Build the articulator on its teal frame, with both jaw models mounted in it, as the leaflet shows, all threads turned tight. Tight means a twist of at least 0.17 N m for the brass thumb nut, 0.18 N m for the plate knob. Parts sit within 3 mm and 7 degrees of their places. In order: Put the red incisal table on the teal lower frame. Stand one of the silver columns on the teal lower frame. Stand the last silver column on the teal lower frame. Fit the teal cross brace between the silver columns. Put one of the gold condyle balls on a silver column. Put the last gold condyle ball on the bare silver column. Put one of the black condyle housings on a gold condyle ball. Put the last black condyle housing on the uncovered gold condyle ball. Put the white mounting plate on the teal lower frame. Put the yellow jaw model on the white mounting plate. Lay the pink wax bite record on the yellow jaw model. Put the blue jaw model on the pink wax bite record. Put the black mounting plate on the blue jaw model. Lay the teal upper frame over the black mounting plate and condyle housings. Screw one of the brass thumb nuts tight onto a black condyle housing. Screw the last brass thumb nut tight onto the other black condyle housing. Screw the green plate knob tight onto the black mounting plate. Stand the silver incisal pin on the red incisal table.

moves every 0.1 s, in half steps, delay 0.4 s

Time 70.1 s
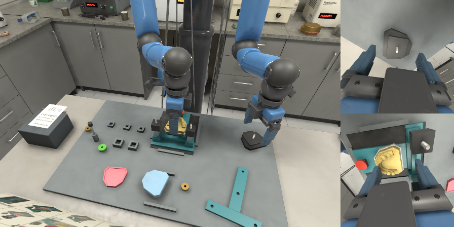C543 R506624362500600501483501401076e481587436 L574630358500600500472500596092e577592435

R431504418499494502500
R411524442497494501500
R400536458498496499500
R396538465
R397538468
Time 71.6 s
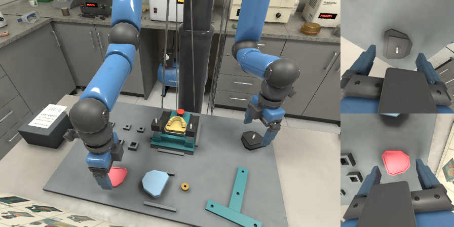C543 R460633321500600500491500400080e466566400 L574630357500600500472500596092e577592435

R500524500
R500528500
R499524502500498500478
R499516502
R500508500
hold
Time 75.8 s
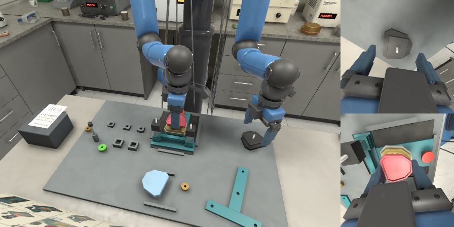C543 R508626369500600500519500598062e480589441 L574630357500600500472500596092e577592435

hold
hold
R500502500500500500510
hold
hold
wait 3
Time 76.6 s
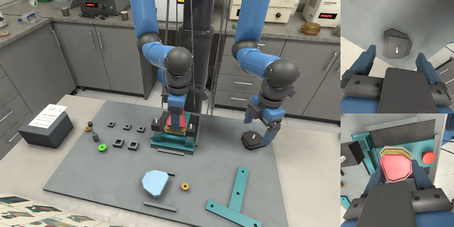C543 R508627369500600500519500598062e480589442 L574630357500600500472500596092e577592435

R498492499
R498480495
R498474471500494500500
R496478436500480500500
R495484410500464500511
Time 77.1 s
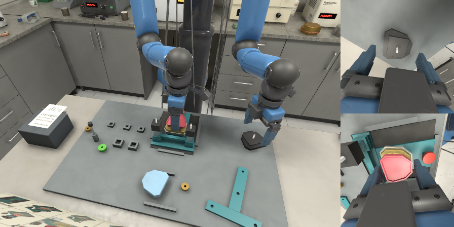C543 R508628369500600500519500598072e480589442 L574630357500600500472500596092e577592435

R491486397500448500500
R485490396500434500500
R481494398500426500500
R475502404498420499500
R465510410498416499500
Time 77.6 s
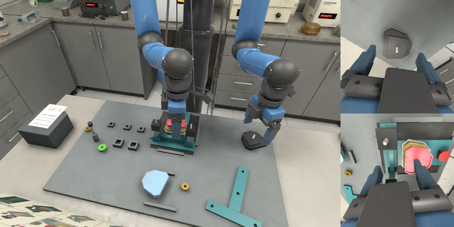C543 R507622354500600500499500600072e483585430 L574630358500600500472500596092e577592435

R458520420498416499500
R455530429498420499500
R459532446497438501500
R469526465499466502500
R484516484500488500500
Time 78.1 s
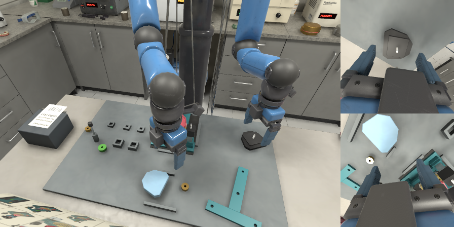C543 R499623327500600501431500573083e484571407 L574630357500600500472500596092e577592435

R494506494
hold
hold
hold
R500514500
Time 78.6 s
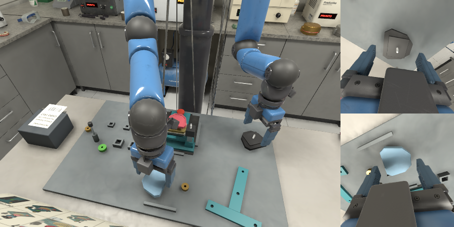C543 R491630316500600501409500542083e481559395 L574630357500600500472500596092e577592435

R500526500
R500528500
R500526500499498502460
R500518500499498502460
R500508500498500499460
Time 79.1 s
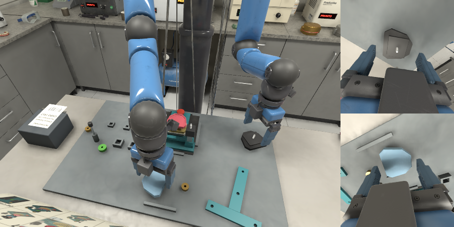C543 R491632316500600501409500542083e481559394 L574630357500600500472500596092e577592435

R500502500
hold
R500500500500500500460
R500500500500500500490
R500500500500500500490
